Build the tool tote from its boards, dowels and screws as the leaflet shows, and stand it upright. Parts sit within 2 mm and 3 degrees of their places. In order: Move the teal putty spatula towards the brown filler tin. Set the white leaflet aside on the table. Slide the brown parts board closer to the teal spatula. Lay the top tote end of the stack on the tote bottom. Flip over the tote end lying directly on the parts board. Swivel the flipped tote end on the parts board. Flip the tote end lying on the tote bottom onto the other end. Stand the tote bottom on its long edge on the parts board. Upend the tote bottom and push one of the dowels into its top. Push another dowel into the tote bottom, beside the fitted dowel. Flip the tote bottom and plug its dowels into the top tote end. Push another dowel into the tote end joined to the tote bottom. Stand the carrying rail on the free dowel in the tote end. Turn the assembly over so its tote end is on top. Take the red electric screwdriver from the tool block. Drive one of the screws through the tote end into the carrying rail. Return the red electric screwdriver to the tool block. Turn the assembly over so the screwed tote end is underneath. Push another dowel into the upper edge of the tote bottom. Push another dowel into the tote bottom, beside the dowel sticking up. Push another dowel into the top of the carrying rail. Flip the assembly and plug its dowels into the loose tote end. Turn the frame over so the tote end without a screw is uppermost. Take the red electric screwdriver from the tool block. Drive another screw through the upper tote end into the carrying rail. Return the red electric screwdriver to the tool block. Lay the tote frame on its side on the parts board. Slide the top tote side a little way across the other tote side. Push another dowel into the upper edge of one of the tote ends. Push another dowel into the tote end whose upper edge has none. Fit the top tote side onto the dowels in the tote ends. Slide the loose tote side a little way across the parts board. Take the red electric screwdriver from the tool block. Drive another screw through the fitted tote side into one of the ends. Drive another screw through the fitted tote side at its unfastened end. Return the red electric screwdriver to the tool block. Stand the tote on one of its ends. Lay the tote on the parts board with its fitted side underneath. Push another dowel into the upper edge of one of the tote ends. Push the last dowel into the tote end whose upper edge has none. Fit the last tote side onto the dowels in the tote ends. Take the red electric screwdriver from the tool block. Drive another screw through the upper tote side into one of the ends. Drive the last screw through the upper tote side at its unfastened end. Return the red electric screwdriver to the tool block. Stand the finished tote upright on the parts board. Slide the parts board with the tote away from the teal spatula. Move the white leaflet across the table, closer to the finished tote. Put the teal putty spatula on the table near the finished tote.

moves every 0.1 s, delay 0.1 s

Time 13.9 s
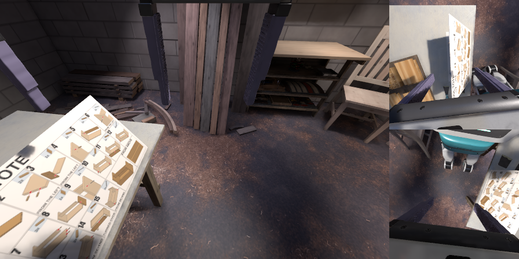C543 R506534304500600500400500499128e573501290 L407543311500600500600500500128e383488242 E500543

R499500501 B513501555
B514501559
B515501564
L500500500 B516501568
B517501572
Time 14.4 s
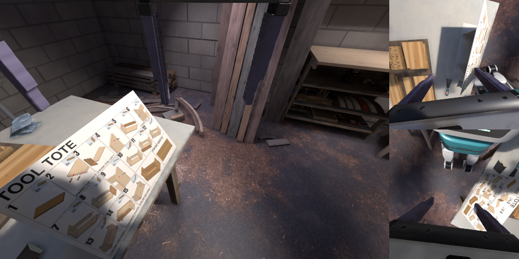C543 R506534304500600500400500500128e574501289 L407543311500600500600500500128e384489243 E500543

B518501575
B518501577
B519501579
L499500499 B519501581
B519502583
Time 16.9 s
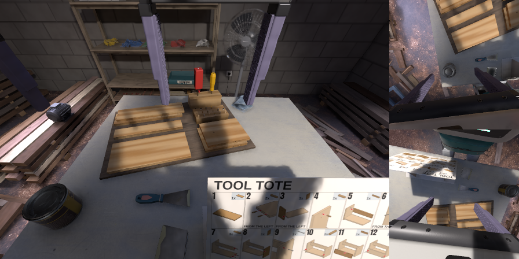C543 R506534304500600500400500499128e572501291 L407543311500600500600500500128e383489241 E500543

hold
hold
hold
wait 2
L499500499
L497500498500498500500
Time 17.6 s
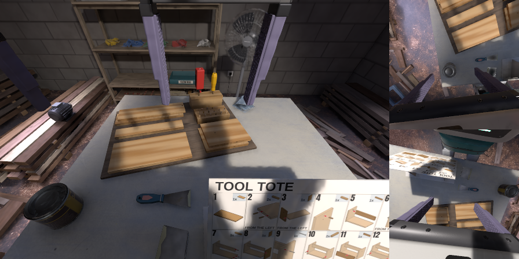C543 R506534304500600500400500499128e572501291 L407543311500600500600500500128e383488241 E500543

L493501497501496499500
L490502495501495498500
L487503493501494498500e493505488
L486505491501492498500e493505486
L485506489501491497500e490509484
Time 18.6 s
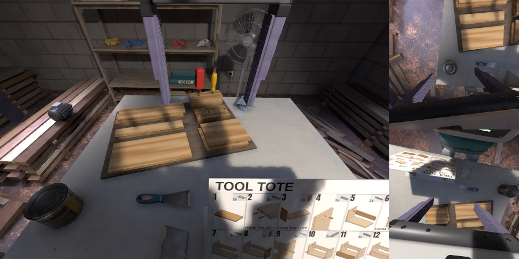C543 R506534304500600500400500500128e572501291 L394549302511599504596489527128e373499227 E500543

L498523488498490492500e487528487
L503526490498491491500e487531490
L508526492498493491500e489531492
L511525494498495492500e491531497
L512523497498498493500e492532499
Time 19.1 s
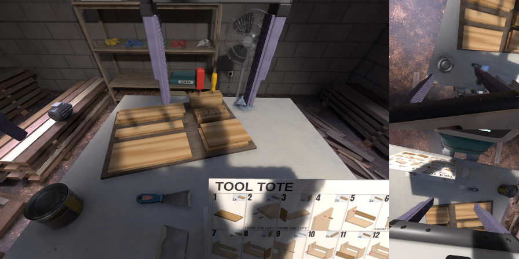C543 R506534304500600500400500499128e572501292 L394563296526596506586474544128e366515220 E500543

L513522499498500494500e494529505
L516521500498502495500e495529508
L520519502499504496500e496528513
L524517505499505497500e498525517
L527515506499506498500e500522520
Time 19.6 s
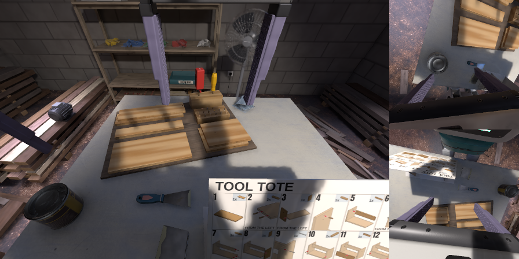C543 R506534304500600500400500499128e572501291 L403574296537593503583466544128e363531223 E500543

Re500500500 L528512506499507499500e501518523
L529510506500508500500e502514525
L530507508501509502500e504510528
L528506507501509504500e505506529
L525504506501509505500e505500527
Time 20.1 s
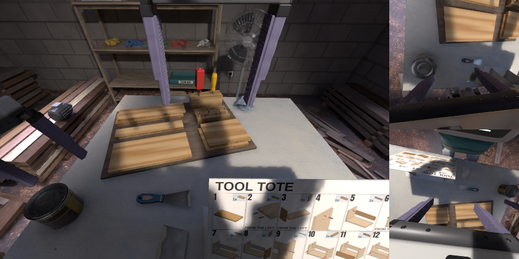C543 R506535304500600500400500499128e572501292 L418581300537593496588466533128e364541237 E500543

L523502505502509505500e507498526
L521500505502509506500e507494525
L518500504502508507500e507491523
Re500501500 L515499504503507508500e508488520
L511498504503506508500e508488518
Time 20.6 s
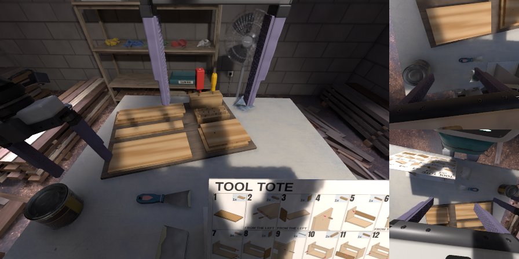C543 R506535304500600500400500499128e572501292 L430582303525597493596476516128e368539251 E500543

L509497503503506508500e508487516
L507498503503505508500e507485513
L505498503503504507500e507486511
L503497503502504506500e506487509
L501498502502503506500
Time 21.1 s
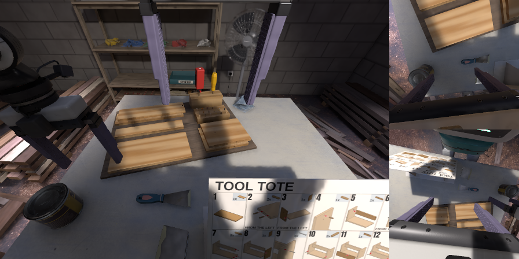C543 R506534304500600500400500500128e572501291 L435581305509600497599491505128e372531260 E500543

L501498502502502505500e505490506
L501498501501502504500
L500498501501501503500
hold
hold
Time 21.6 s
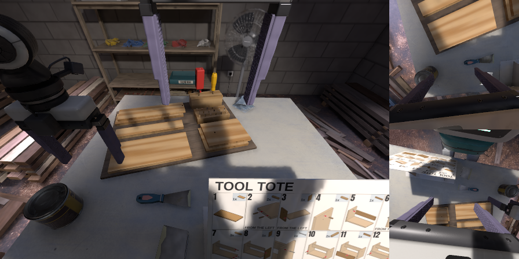C543 R506534304500600500400500499128e572501291 L436580306500600500600500501128e375526263 E500543

R506502498498504500460e508497497 L509497495496498502460
R514505496495509501460e518494493 L521494488492494504460
R525508494491516502460e530492488 L537490480486489506460e532484536
R533510492487522502500e539492483 L549487473480485507500e545479543
R536511491486524502460e542494480 L554485471478484508460e552474540
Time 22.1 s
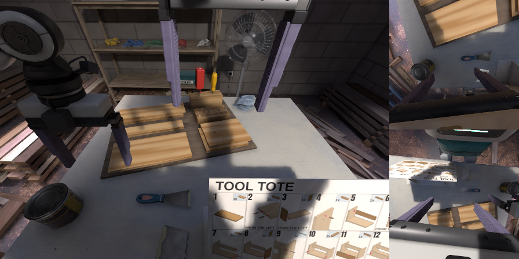C543 R512536302498600493401499514127e580499289 L445577301495599487599506510116e383522273 E500543

R536511491485525503460e541503483 L553486472479483508468e551479532
R535510490485525503464e540513486 L545492476483482507500
R535511491485524502500e539518486 L536501482487480505500
R535511492486524502500 L524513490493477502500
R535510492486525502500 L513522498499476501500
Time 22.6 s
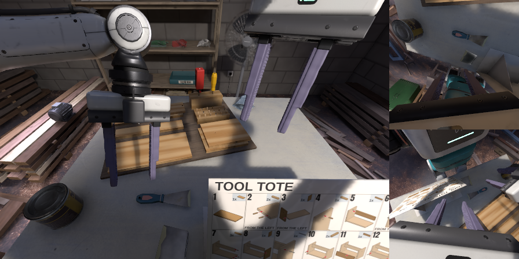C543 R532543297484594469418505557051e602502279 L471572287492587452589528537062e407514289 E500543

R534510492485525501500 L501532506504474500500
R534510493485524502500 L491540511508473500500e466518484
R534511493485524502500 L486544514511473500500
R535510493486524502500e528520470 L485545516512472501500
R535510494486524501500e525518468 L484544517512472501500
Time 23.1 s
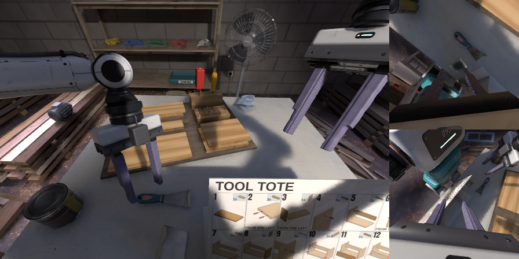C543 R551548293462582457453523585051e622514266 L471591290514591461560524577062e394522283 E500543

R534510495486524501500e522520468 L483544517512473501500
R533510496486524502500e518519470 L483543517512474501500
R530510496487522502500 L485539515511475501500
R522507497491516501500 L488529511508481501500
R514504499494509500500 L492518507506488500500
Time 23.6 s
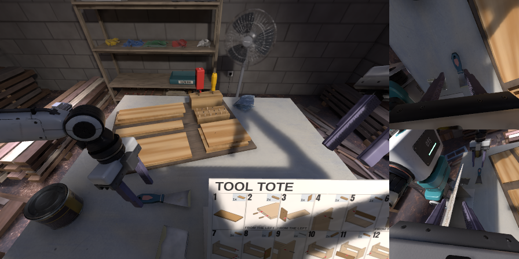C543 R569554291439569460493545589051e634526248 L462615299524597492513505599062e381530272 E500543

R507502500497504500500 L496509504
hold
hold
hold
hold
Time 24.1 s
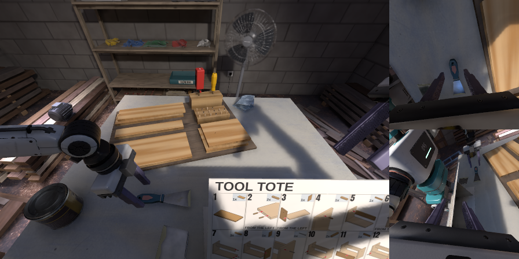C543 R573555290435566462500550586051e635528245 L459620301525597500502500600062e379532270 E500543

hold
hold
R495504498 L500502500
R490509495 L501504500500499500500
R484516492 L502508500
R479521489 L503510501
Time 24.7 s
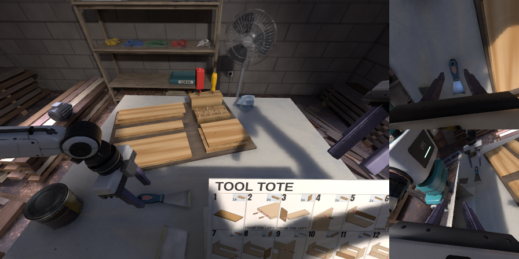C543 R570558289435566462500550587051e635528244 L460621301525597500501500600062e379532270 E500543

R478522488 L503512501
R479521489 L503513501
R481520489 L503513501500499500500
R483518490 L503512500
R487514492 L502509500
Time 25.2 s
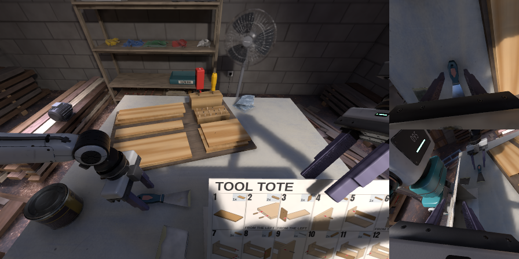C543 R559570282436566462500550586051e636531242 L462628302524597500500500600062e381535273 E500543

R491509494 L502506501
R495505497 L501503500
hold
hold
R500500501500500500460 L500500500500500500460
R500500501500500500460 L500500500500500500460
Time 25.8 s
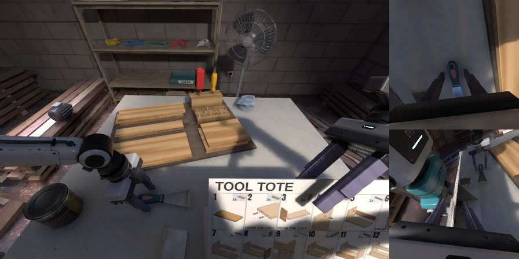C543 R555573280435566462500550587051e637532241 L462630302524597500500500600062e382537274 E500543

R500500500500500500460 L500500500500500500460
L500500500500500500460
R500499500500500500460 L500500500500500500480
hold
R500500500
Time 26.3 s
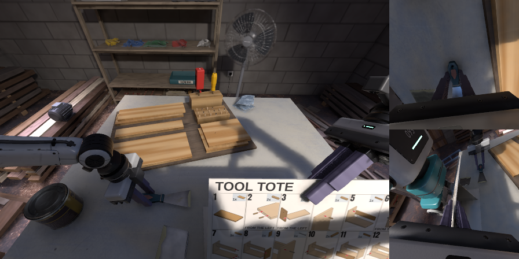C543 R555573280435566462500550586011e637532241 L462630302524597500500500600029e382537274 E500543

hold
hold
hold
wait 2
R500495500 L500495500
R500489500 L500489500
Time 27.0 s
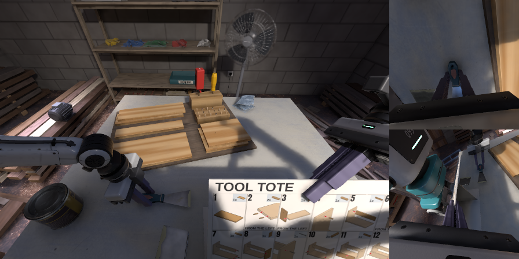C543 R555573280436566462500550587003e637532241 L462630302524597500500500600029e382537274 E500543

R500480500 L498482498
R501473500 L494478495e494487491
R504473502500502500500 L485482487e485490480
R509476505500506500500 L476489479
R520484512499512501500 L468495472
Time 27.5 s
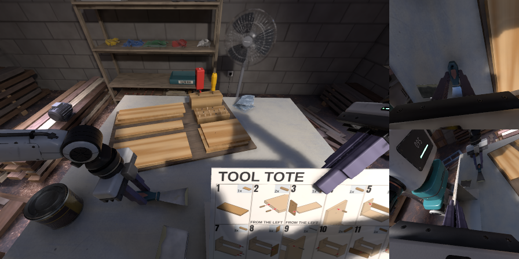C543 R556563281435567463501550587003e636531241 L459622299524597500500500600029e378532269 E500543

R532492519499517501500 L464499468499501501500
R540497523500520500500 L462500467499501501500
R542499525500522500500 L463501468
R543500525500523500500 L466503470
R545500525499523500500 L471507475
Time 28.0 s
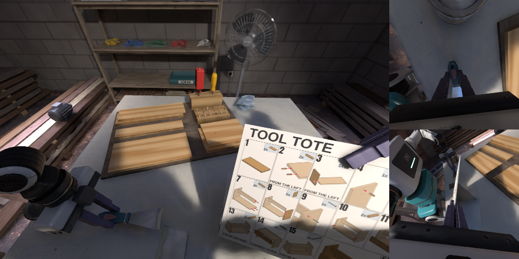C543 R574558291426566486529550582003e639535230 L440621282525597500501499600029e364537239 E500543

R545500525499523500500 L480513483
R545500526500523500500e500508488 L488517490
R546500526500523500500e499508491 L494518496
R546499526500523500500e499505494 L498517499
R546499526500523500500e499503495 L500512500
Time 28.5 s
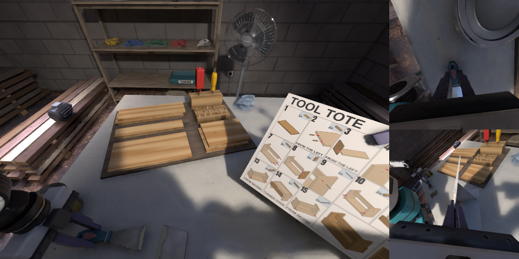C543 R599558305428566519562550561003e639539222 L430627274524597500501500600029e363540223 E500543

R547500525500524500500e499503497 L500507500
R548500524500524500500 L500504500
R547499525500523500500
R547499525499523501500 L500504500500500500500
R547499525500522501500
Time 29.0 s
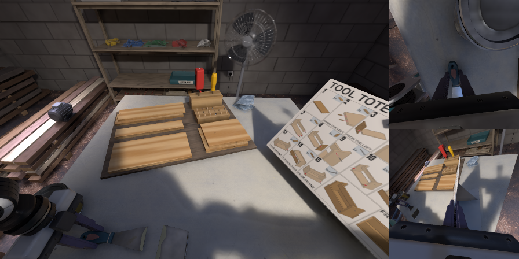C543 R625558319443566549582550528003e639540221 L430630274524597500501500600029e363540225 E500543

R543502522500520500500
R536505518500518500500
R525510513500513500500
R515515508500508500500
R506520504
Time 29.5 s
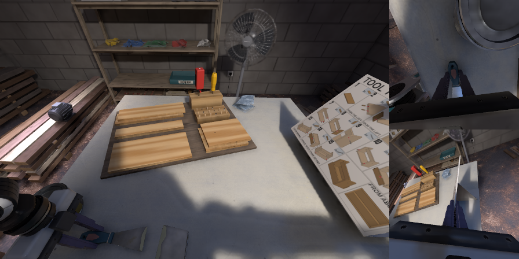C543 R647561330464566566587550498003e639539222 L430630274524597500501500600029e363540225 E500543

R501522501
R499520500
R499516500
R499511500
R499506500
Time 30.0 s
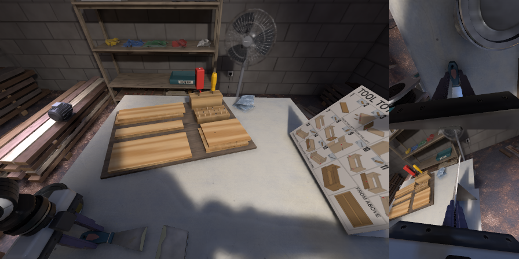C543 R648572331466566567587550495003e638540220 L430630274524597500501500600029e363540225 E500543

R499503500
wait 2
R499503500500500500540 L500503500500500500533
R499502500500500500540 L500502500
R499501500500500500540 L500501500
R500499500500500500533 L500500500
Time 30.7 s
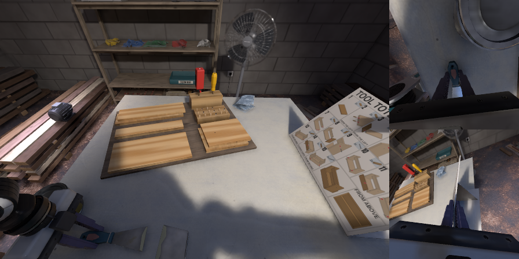C543 R648574331465567566586550495018e639540220 L430630274524597500501500600029e363540225 E500543

hold
R500499500
hold
hold
hold
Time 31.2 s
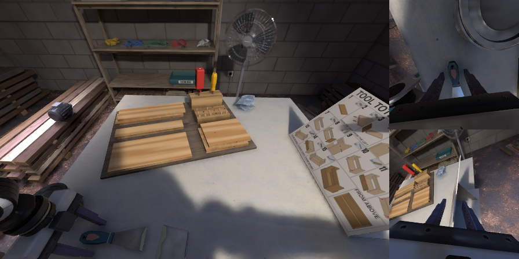C543 R648573331465567566586550495051e639540220 L430630274524597500501500600062e363540225 E500543

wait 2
R503495495e499504497 L498494500
R507488488e498507494 L496486500
R511478478 L494477501501502500500
R514472471 L490471504502506501540
R513471471499501501500 L484469510504514502540
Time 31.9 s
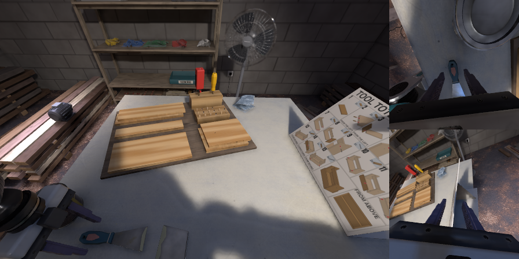C543 R652566324466566566586550495051e638542218 L428623274524597500504499600062e363540220 E500543

R507472476497503501500 L481468516506521504540
R491479490492508503500 L478469520507525505540
R474487505487513505540 L477469522508527505540
R462492517483517506540 L476469522508528505540
R455495523481519507540 L477469523508529505526
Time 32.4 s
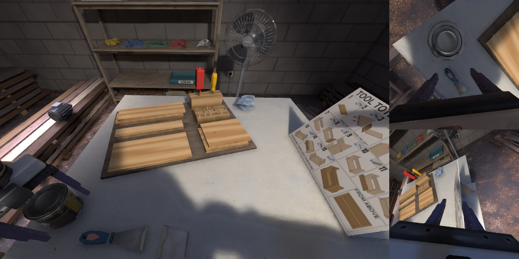C543 R647555318472574561581553474051e638542217 L416605284517598505546488588113e363540218 E500543

R452497524480519507540 L480470523509529505500
R451499524480520508540 L483472523509528505500
R451501523481520508537 L489474523509528505500
R450504523482519508500e491478541 L496477523509528505500
R450510522483519508500e488478540 L503481522509528505500
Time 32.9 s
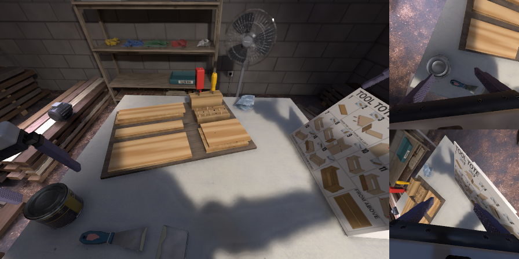C543 R621554331479590539556544430128e638531237 L407589296513598513586482548128e363538223 E500543

R450513521484519508500 L510483522509528506500
R449518521485519508500 L517485523509528506500
R448521522485518509500 L521487523509528505500
R448523521485518509500 L521488522508528504500
R448523521486518508500 L521488522508528504500e504489519
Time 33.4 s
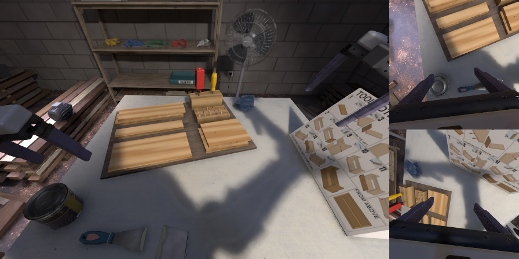C543 R592563343475595518520523405128e628522260 L415580309513597522599488493128e364534233 E500543

R450522520487518508500 L522488522509527504500
R454520518488516508500 L520488520509525504500
R466515514491512506500 L515492514506519503500
R479509509495507503500 L509495509504512502500
R490504504498503502500 L505497504
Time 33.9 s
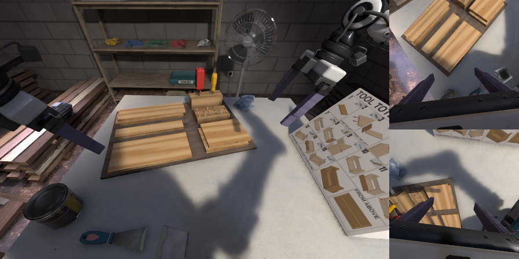C543 R569574352467594504491501400128e615523278 L425575319517594528587499450128e366529243 E500543

R497501501500501501500 L502499501501501500500
L500500500
hold
hold
hold
hold
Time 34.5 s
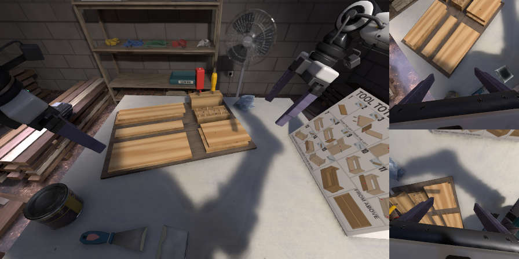C543 R567575353466594504489500401128e613523280 L426574320518594529585500448128e366529244 E500543

R502509503501495499460e497499503 L496507504499502500460
R504520506502490497460 L490515509498504501460
R507535511502483495460 L483527517496506502460
R510547515503476494460 L477537522495508502500
R512553517504473494460 L474542525495510502460
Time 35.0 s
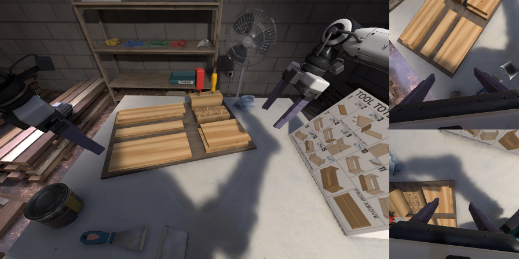C543 R570586357470596500509503400088e610525283 L420583325518596523581499442113e367530247 E500543

R512553517505472493460 L472543526495510503460e508503521
R512551517506473493460 L472543526495510503460e510503524
R511547516505476494460 L472542526495510503460e513506528
R508535512504482495465 L474541524496509503460e515508530
R505522508503488496500 L476536523497508503460
